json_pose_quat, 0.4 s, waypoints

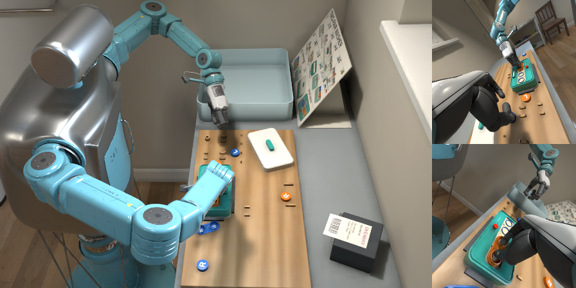R 414 -45 76, -7 2 -100, 3 100 2, 4, tips 15 33 124, 16 59 124, 7 45 63. L 420 198 130, -1 -24 -97, -42 88 -22, 6, tips 18 -32 106, 18 -62 108, 6 -43 74. Base. Camera 513 -891 1067, -7 73 -68, 100 5 -5
{"right": {"position": [0.414, -0.045, 0.076], "rotation": [0.033, -0.013, -0.999, -0.009], "gripper": 0.004, "thumb": [0.015, 0.033, 0.124], "index": [0.016, 0.059, 0.124], "middle": [0.007, 0.045, 0.063]}, "left": {"position": [0.420, 0.198, 0.130], "rotation": [0.029, 0.213, -0.969, 0.120], "gripper": 0.006, "thumb": [0.018, -0.032, 0.106], "index": [0.018, -0.062, 0.108], "middle": [0.006, -0.043, 0.074]}, "base": [0.000, 0.000, 0.000]}

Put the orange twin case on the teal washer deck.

{"right": {"position": [0.414, -0.047, 0.076], "rotation": [0.035, -0.012, -0.999, -0.007], "gripper": 0.003, "thumb": [0.015, 0.032, 0.124], "index": [0.016, 0.060, 0.124]}, "left": {"position": [0.422, 0.198, 0.130], "rotation": [0.030, 0.213, -0.969, 0.120]}}
